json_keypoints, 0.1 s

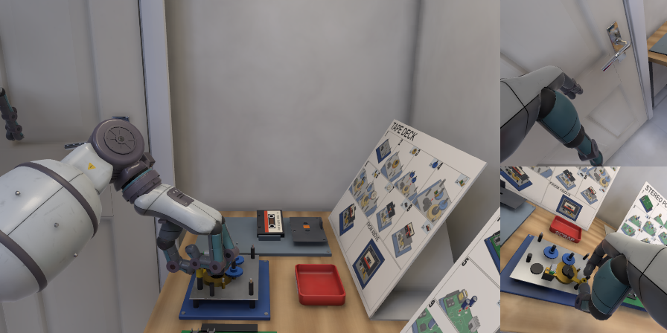R 352 -570 859, 1 -7 -100, 7 -100 7, 7, tips 24 39 133, 26 78 135, 9 55 92. L 412 -63 1054, 0 0 -100, -100 0 0, 119, tips 21 13 152, 30 -130 154, 6 -130 154. Camera -201 -844 1215, 92 30 -26, 31 -95 -1
{"right": {"points": [351.4, -562.3, 978.3, 351.5, -557.0, 857.6, 353.3, -583.8, 859.4], "thumb": [24.1, 38.8, 132.8], "index": [26.2, 77.7, 134.9], "middle": [8.9, 54.7, 92.3]}, "left": {"points": [411.2, -63.0, 1174.3, 342.1, -62.9, 1054.1, 481.1, -62.9, 1054.6], "thumb": [21.4, 13.5, 151.9], "index": [29.9, -129.6, 153.6], "middle": [5.8, -130.1, 154.5]}}

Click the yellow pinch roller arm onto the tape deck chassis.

{"right": {"points": [351.5, -563.8, 978.3, 351.0, -558.4, 857.6, 355.7, -585.1, 859.5], "thumb": [24.0, 38.9, 132.8], "index": [26.7, 77.1, 134.8], "middle": [8.9, 54.8, 92.4]}, "left": {"points": [411.2, -63.1, 1174.2, 342.1, -62.9, 1054.0, 481.1, -63.0, 1054.4]}}
